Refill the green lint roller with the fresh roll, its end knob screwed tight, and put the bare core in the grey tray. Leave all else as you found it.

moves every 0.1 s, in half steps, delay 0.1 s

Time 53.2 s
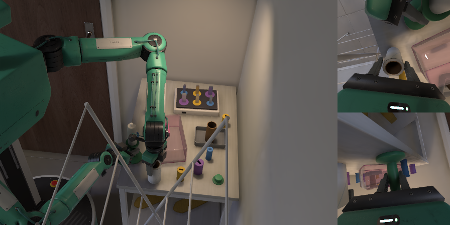C546 R478825505556548568423500563029e404780387 L497820476500600500550500587062e492736564

hold
L497498499500500500497
hold
L497498499500500500497
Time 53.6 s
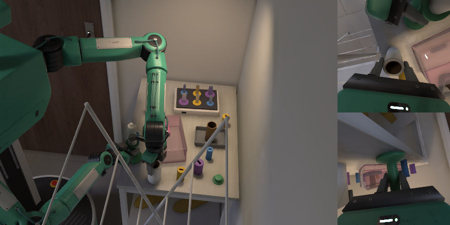C546 R478825505556548568423500563029e404780387 L497820476500600500550500587056e492736565

hold
L499498498500500500497
hold
L497498499
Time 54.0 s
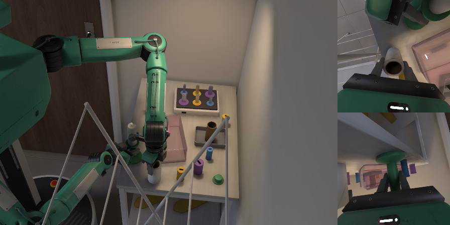C546 R478825505556548568423500563029e404780387 L497820476500600500550500587052e492736564

hold
hold
L497470499
L498438501500496500500e500468507
L498410504500488500500
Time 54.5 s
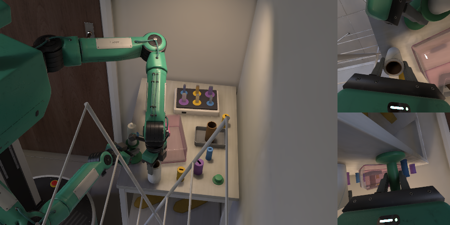C546 R478825505556548568423500563029e404780388 L497816475500600500549500587051e492732565

L497394509500484500500
L500388517500480500500
L501388523500478500500e490454531
L501392533502478499500e486452533
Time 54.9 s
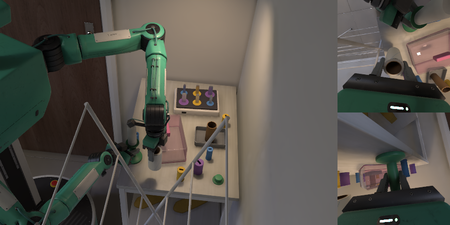C546 R478825505556548568423500563029e404780388 L497794478500600499537501593051e490723572

L501396540502476499500
L498400550500474500500
L492404556500476500500
L480412562501476502500
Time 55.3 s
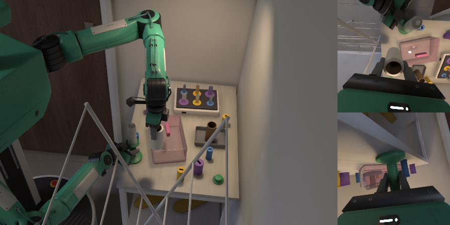C546 R478825505556548568423500563029e404780388 L498771488501600499520500598051e485715583

L463422564501476502500
L436442556500478500500e467482554
L412466541500480500500
L406496523500480500500
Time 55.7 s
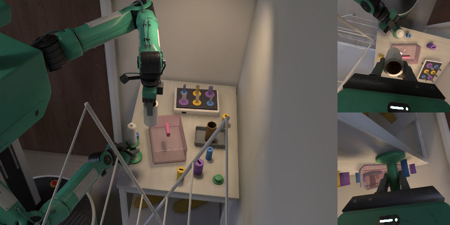C546 R478825505556548568423500563029e404780388 L488757501501600499503501600051e478712595

L415524507501484502500
L447548500501490502500
L477562499
L493564500
